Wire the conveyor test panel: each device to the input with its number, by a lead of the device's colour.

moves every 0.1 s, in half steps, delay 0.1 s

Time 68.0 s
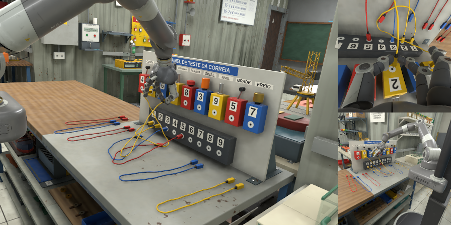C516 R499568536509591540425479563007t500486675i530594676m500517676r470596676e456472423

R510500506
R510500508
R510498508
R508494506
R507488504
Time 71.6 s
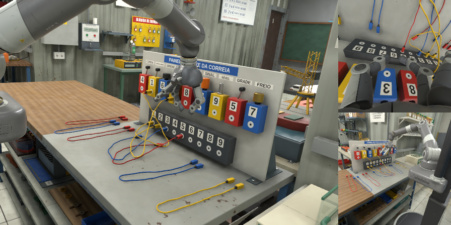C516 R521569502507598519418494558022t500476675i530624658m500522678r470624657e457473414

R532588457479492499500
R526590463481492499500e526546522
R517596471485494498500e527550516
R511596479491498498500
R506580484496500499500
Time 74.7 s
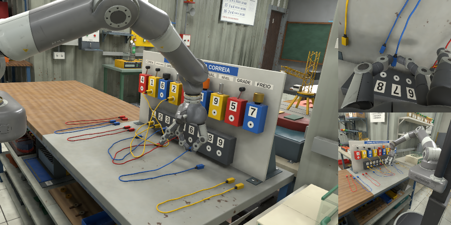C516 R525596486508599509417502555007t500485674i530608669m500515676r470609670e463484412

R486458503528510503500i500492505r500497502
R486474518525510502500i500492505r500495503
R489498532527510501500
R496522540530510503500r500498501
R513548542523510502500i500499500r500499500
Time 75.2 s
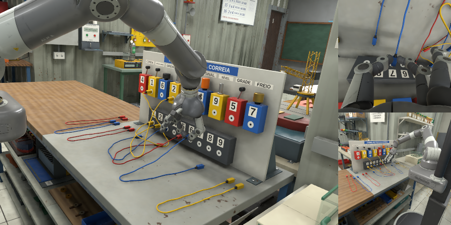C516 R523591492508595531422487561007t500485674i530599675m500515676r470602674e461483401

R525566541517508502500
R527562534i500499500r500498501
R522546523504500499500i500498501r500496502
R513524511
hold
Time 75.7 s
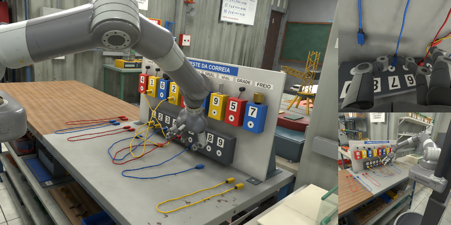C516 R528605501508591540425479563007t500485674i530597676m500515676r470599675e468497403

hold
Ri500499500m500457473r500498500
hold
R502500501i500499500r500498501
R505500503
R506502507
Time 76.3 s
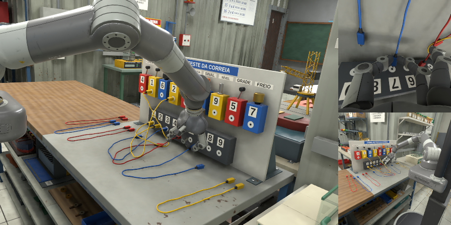C516 R529605501509591540425479563007t500485674i530594676m500515676r470596676e468498403

R508502508
R508500508
R508498508
R508494506
R507490502
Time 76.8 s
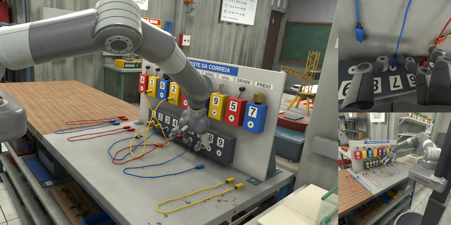C516 R531605503509591540425479563007t500485674i530594676m500515676r470595677e469500405

R507486502
R507484504
R508488506
R511492510
R514496513
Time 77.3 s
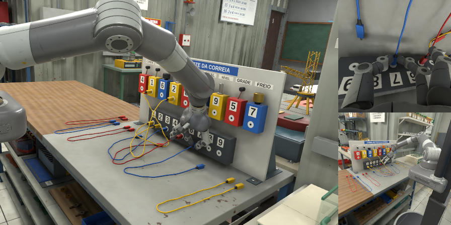C516 R532603503508591540425479563007t500485674i530594676m500515676r470595677e469500407

R517496516
R514496515
hold
hold
R507498511501502498500
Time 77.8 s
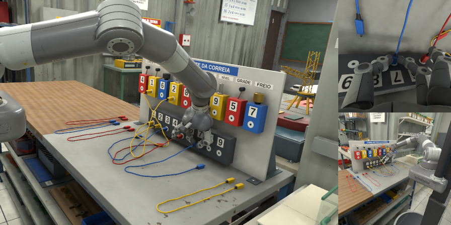C516 R534603505508591540424479562007t500485674i530594676m500515676r470596676e470501408

hold
hold
hold
hold
hold
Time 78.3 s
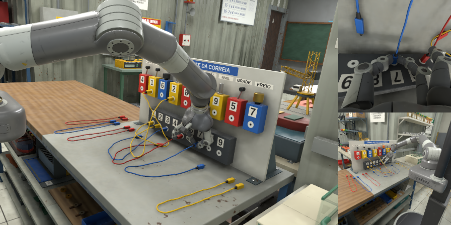C516 R534603505509591541424479562007t500485674i530594676m500515676r470596676e470501407

hold
hold
hold
hold
hold
hold
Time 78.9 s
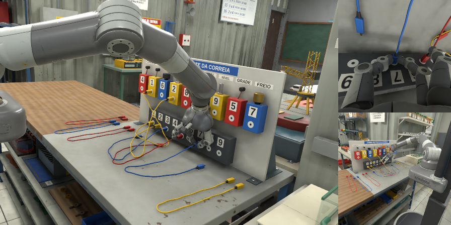C516 R534603505509591541424480561007t500485674i530594676m500515676r470596676e470501407

hold
hold
hold
hold
hold
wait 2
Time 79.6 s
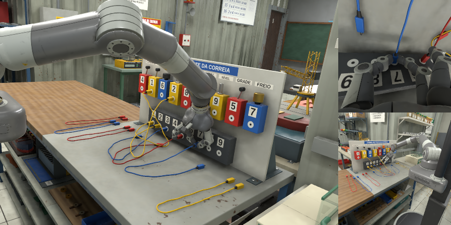C516 R534603505509591541423480561007t500485674i530594676m500515676r470596676e470501407

hold
hold
hold
hold
hold
hold
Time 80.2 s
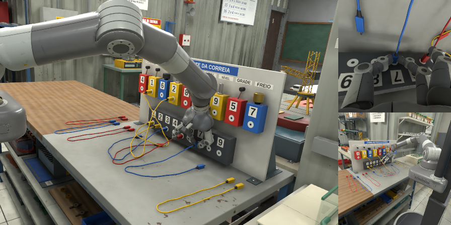C516 R534603505509591541423480561007t500485674i530594676m500515676r470596676e470501407

hold
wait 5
R497498503t500526487m500461477e500500498
R494500500t500512495m500481492r500499500e499498494
R494500500t500499500m500499500r500501500
R496498501t500498500m500501500r500500501
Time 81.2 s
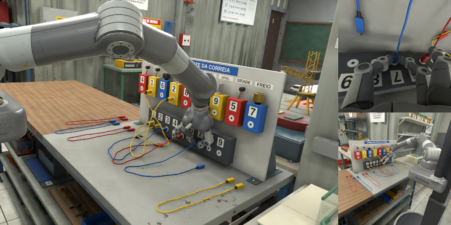C516 R534603505509591541424480561008t500484674i530594676m500516677r470596676e470501406

R500498500r500500501
Rr500500499
R500498498r500498500
R497496497500504502500t500502499m500499499r500499500
R494498493503506503500
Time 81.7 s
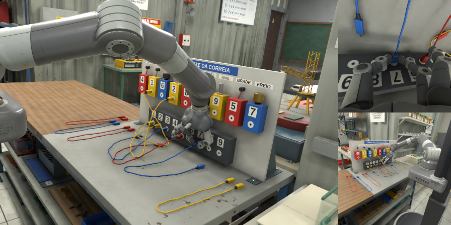C516 R533603504509591541425480562012t500482675i530594676m500517677r470597676e470501406

R489500490508510506500m500499499
R485504489510514508500
R483506490513514509500t500502499m500498499
R485506491511512510500
R488508493508508506500t500502500i500530481m500496499r500528482
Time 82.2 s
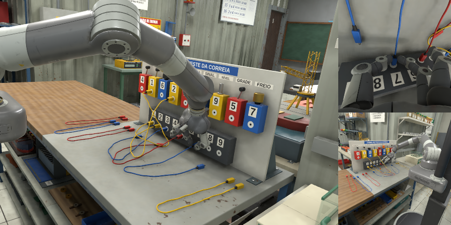C516 R530604502508588547434469568011t500483674i530594676m500517676r470596676e469502398

R491506498505504503500t500511496i500524486m500482493r500522486
Rt500516494i500508495m500475489r500506496
R502498501t500517492i500493505m500475487r500492505
Rt500513495i500492505m500484493
R503498503t500508497i500492505m500490497r500492505
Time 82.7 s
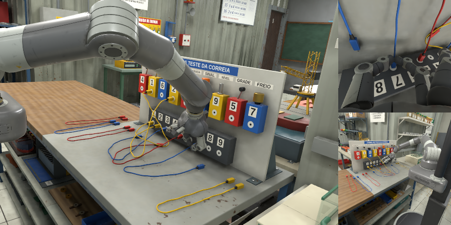C516 R529604501508586550436466569000t500487673i530611668m500508673r470610668e469503397

Rt500505499i500493504m500496499r500492505
R503500505t500502500i500497501m500500501r500498501
R506500509t500501500i500504497m500502501r500505497
R509502512i500509495m500501501r500509494
R515500517i500510494r500509494
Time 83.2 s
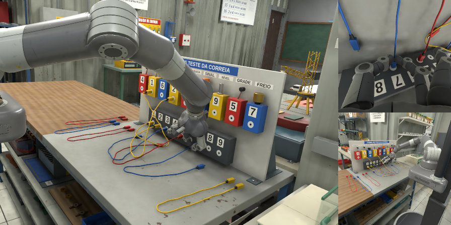C516 R529605502507587549437466569000t500487674i530607670m500510675r470607670e469503398

R520500520i500507495r500507495
R522500523i500504497r500505497
R522500523i500503498r500504498
R522500523
hold
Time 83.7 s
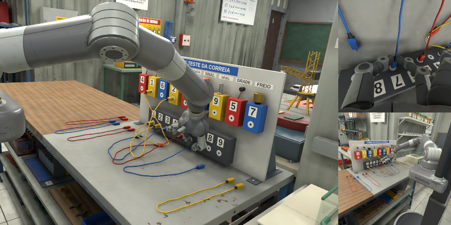C516 R529605503506587549437465569002t500486674i530617664m500512675r470617663e469504399

Rr500502498
hold
hold
R526500522r500499501
R531500525
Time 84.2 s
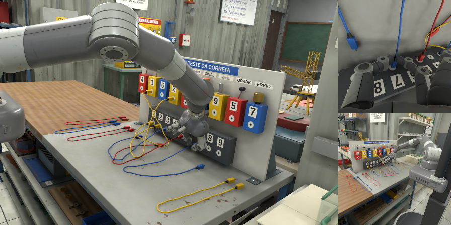C516 R529605503506587549436465569003t500486674i530617663m500512675r470619662e469504399

hold
R532500527r500500499
hold
Rr500500499
R531500525
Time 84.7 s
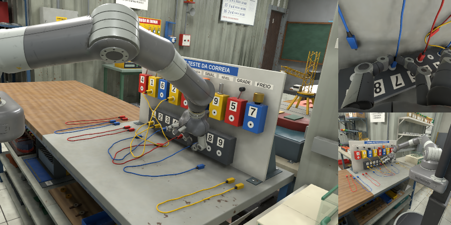C516 R529604503505587549436465569004t500486674i530617663m500513675r470617662e470505400

hold
hold
R536500526
R540500529
R540500529
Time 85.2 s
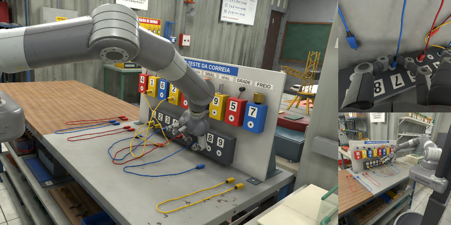C516 R530604503505587549436465568004t500486674i530617663m500513675r470617662e470505400

R540500529
R517508516t500505499m500490498r500499502
R511502518m500489497r500498502
Rt500506498i500499501m500488496r500495504
Rt500507498i500498501m500487495r500494505
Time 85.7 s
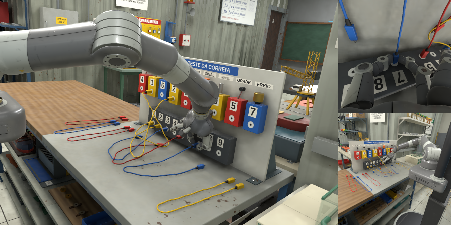C516 R534604505507586551433466565010t500484675i530617663m500517678r470622659e471507400

R508502515t500506498m500490496r500496503
R504500509t500502499i500501500m500497499r500498501
R501500506t500499500m500501500r500500499
R499500504t500498500m500502500r500501500
R499500504t500497500m500503500
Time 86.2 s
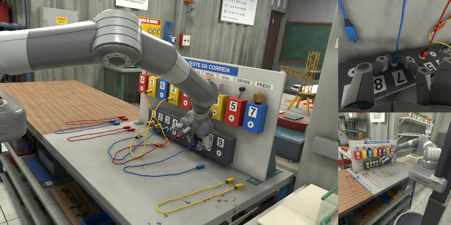C516 R534604505507586551433466566012t500483675i530617664m500518678r470621659e470506400

R500500502t500497500m500503500r500499501
R500500502497506503500m500502500r500501499
R500500502494502501500r500499501
R498500500489498499500
R494500501484492494500r500501499
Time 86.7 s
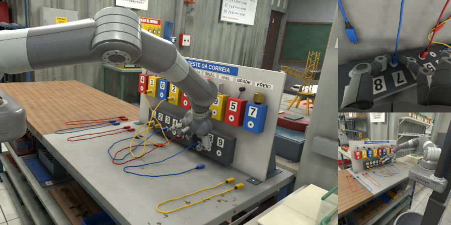C516 R533604504507587549433467567018t500480675i530617664m500521678r470622659e470505401

R492498500482486492500r500502498
R493498498484488494500t500498500i500503497
R495500497489492497500r500501499
Ri500503497r500502498
R498498500i500504497r500503497
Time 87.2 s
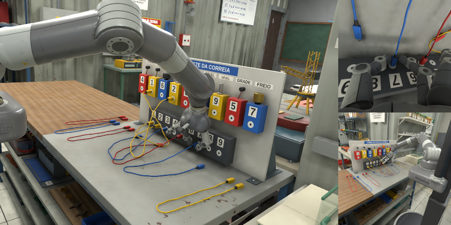C516 R531604504507592539426479563020t500478675i530619662m500521678r470621661e469500407

Rt500499500i500504497r500505496
Ri500503497
Rt500503500i500502498m500496500
Rm500495500
Rt500504500m500495500
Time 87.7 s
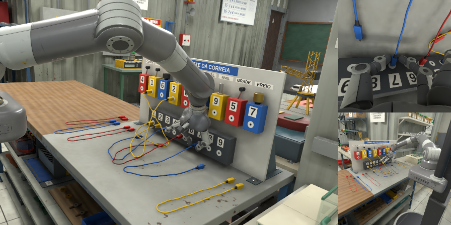C516 R531604504507592539426479564017t500479675i530624658m500519678r470625657e469500407

Rt500504501m500495500
Rt500499500m500495500
R500500502t500504498m500492497r500499501
Rt500517492i500494505m500474486r500495504
Rt500529485i500493506m500459474r500493506
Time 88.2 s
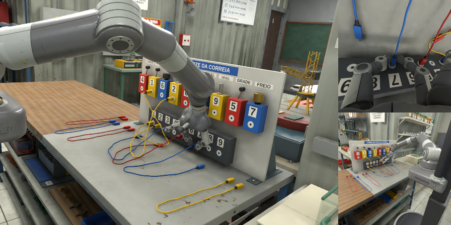C516 R531604504507592539426479564009t500481675i530623658m500513677r470623658e469500407

Rt500531483i500492506m500456471r500493506
R500498500t500531484i500492506r500492506
Ri500492506r500492506
R500496500i500492505r500492506
Ri500492505r500492505
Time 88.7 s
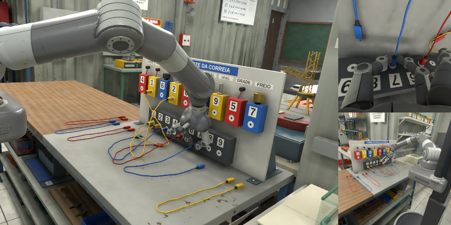C516 R531604504507592539426479564007t500483674i530610668m500513677r470612667e469500407

R502496500i500492505r500492505
Ri500492505
R502496501i500492504r500494503
Ri500494503
R502498501i500495502r500496502
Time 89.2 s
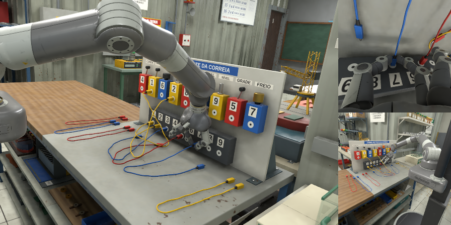C516 R532604504507592538426479564007t500483674i530598675m500513677r470600674e469500408

Ri500496502r500495502
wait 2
R503498505r500498501
R506500509
R512500514
R515500517
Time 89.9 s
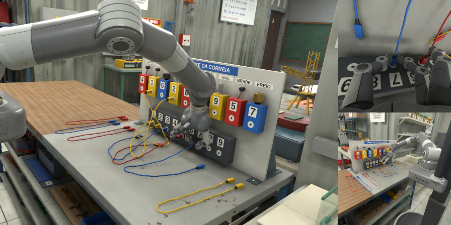C516 R532604504507592538426479564007t500483674i530595676m500513677r470595676e470501409

R512500515501498498500
R513500517
hold
hold
R504500507t500515493m500475488
R498500500t500501500m500499500
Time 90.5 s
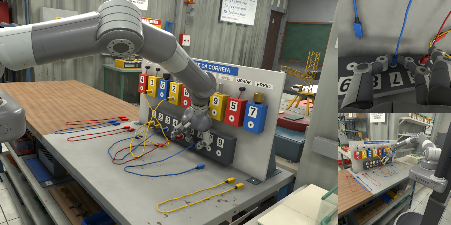C516 R532604504507592538425479563007t500483674i530595676m500513677r470595676e470501409

R499502502t500499500m500501500
Rt500498500m500502500
R500502502t500497500m500503500
R500500500
R499498496
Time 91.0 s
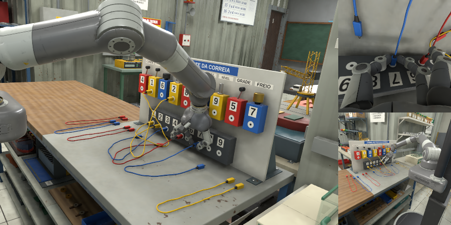C516 R533604505507592539425479563015t500479675i530595676m500517677r470595676e470500408

R499494494
R504476483i500511494m500503500r500511494
R510456466t500499500i500519490r500517491e491482471
R525442444i500519489m500503500r500517490e488480460
R540440430t500498501i500514490r500515489e488482460
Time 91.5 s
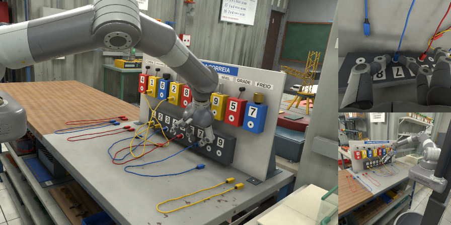C516 R535595497508592539425480563019t500478675i530613667m500521678r470610668e467496402

R546444422496500501500i500506495r500512491e488482470
R544454421490500501500r500510493e490482484
R540474422479500499500i500506495r500506495e494482508
R535498419469500500500
R534516423465500501500i500506495r500502498
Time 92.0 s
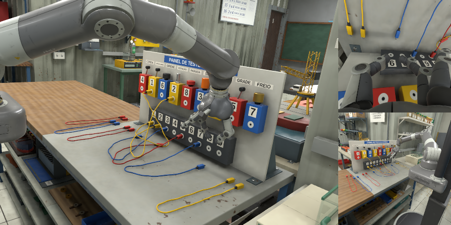C516 R547586474508596526425489565022t500476676i530615665m500522678r470621660e465491400

R534530429463500501500r500503497
R533558444467500500500
R532580463475500498500i500505496r500505496
R524580480485500498500i500505496r500503497
R514562490i500505496r500504497
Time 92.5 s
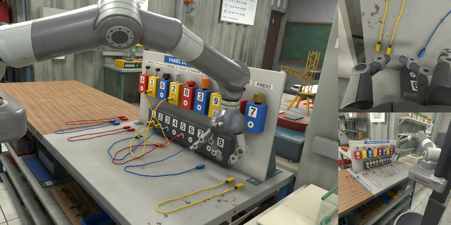C516 R555601460507600502425504566022t500476676i530620661m500522678r470623658e470500412

R505532497498500499500i500505496
R502510500
hold
hold
R505514497500498500500
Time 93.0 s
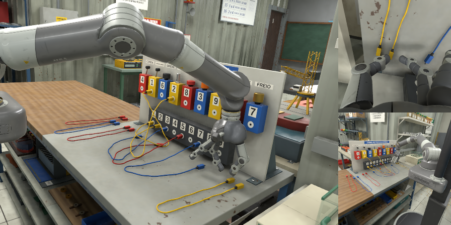C516 R556606460508600501425505566022t500476676i530624657m500522678r470624658e470502413

R513528495500496500500e508530500
R511534495e508532498
R505532497500498500500
R500524500
R500516500t500504500m500497500
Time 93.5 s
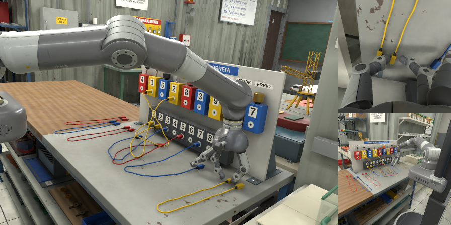C516 R558613458507600501423505564022t500476676i530625657m500522678r470624658e472509413

R500510500t500505500m500496500
R500510498t500505500
R500512498t500505500m500497501
R501512496t500505500m500497501
R501514496t500505500m500497501
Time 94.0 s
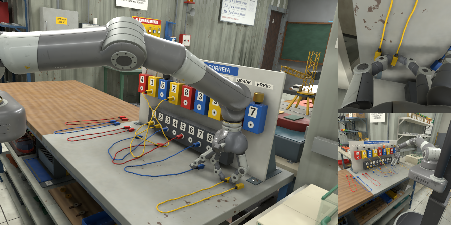C516 R558614459507600501423505564013t500482676i530625657m500519677r470624658e472510413

Rt500505498i500499500m500493498
Rt500517492i500496504m500474489r500497502
R501510496t500527485i500493506m500459477r500494505
R492488494t500530483i500492506m500455473r500491507
R485460489i500492506r500493506
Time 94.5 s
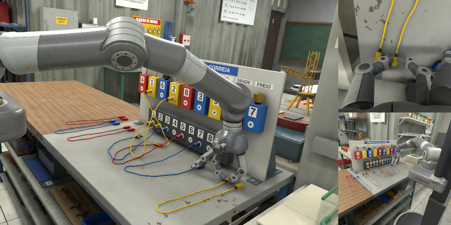C516 R557614458507600501423505564007t500486675i530618663m500516676r470616665e472508412

R477426489502500500500i500492506m500456473r500494504
R467410494508500500500i500492505r500497502
R460418504516502500500i500492505r500497502e470436438
R453436518527502499500i500492505r500495503
R449464536532502502500i500492505r500496502
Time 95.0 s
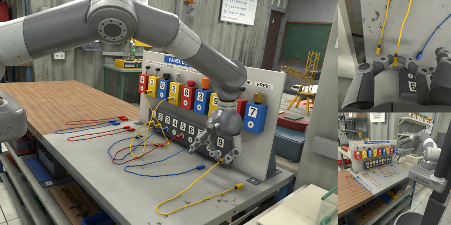C516 R549595458509599510424500565007t500486675i530607670m500516676r470608670e467494403

R449486552533502502500i500492505r500497502
R462508561533502500500i500494503r500496502
R478524561529502501500
R502544557521500501500
R522556552513500501500i500498500r500497501
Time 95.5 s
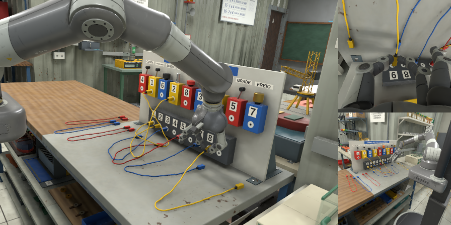C516 R540597475509592538425481563007t500486675i530597676m500516676r470601674e464496389

R529552540
R525538527i500498501r500497501
R513520511501500498500r500496502
R503506503
R500500500
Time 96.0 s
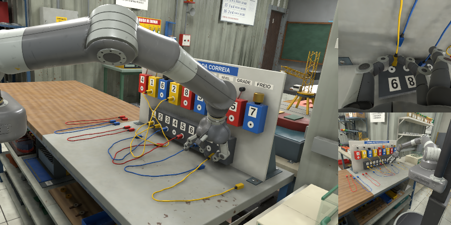C516 R545605481509591540425479563007t500486675i530595676m500516676r470596676e469505395

hold
hold
R504500501
R509500504
R512500507
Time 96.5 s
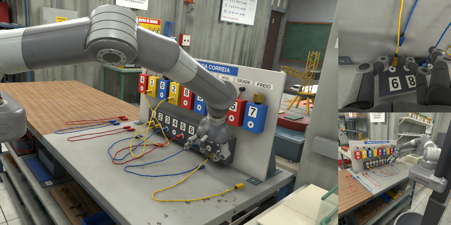C516 R547605482509591540425480563007t500486675i530594677m500516676r470595676e469506395

R510500508
R510500508500502500500
R508498508
R508494506
R507488504
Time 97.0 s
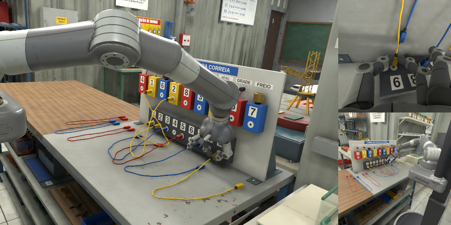C516 R549605483509591540426479563007t500486674i530594677m500516676r470595676e470507398

R507486504e500502498
R508486506m500455472r500499500
R510490508
R511492512
R515492517
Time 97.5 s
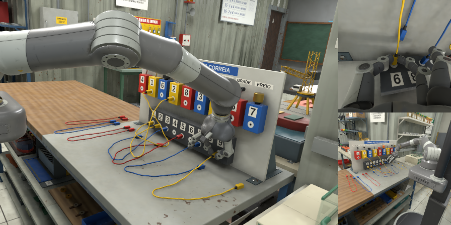C516 R549604484508591540426479564007t500486674i530594677m500516676r470594677e470508399

R518494520
R515496519
R513498517m500456473
hold
hold
R504500509t500515493m500475489
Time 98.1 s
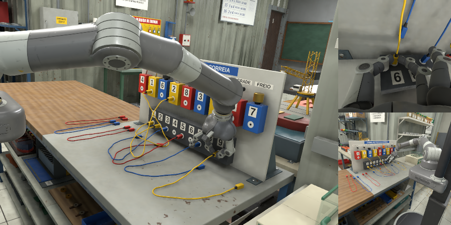C516 R551603484508591540425479563007t500487674i530594677m500517676r470594676e471508401

R497500503t500499500m500499500
R499500502t500499500m500501500
Rt500498500m500502500
R502500500t500498500m500502500
R500498500m500502500
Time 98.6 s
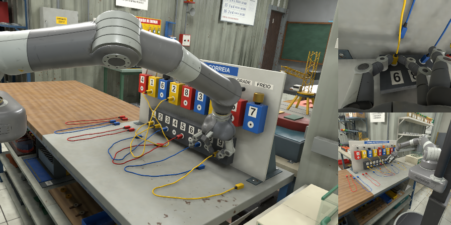C516 R550603484509591540425480563013t500483675i530594677m500519677r470594676e470508399

hold
R499492496
R497472486m500498500
R492448477t500498500i500502499r500502499
R488426468498500500500t500495500i500516491m500500501r500515492
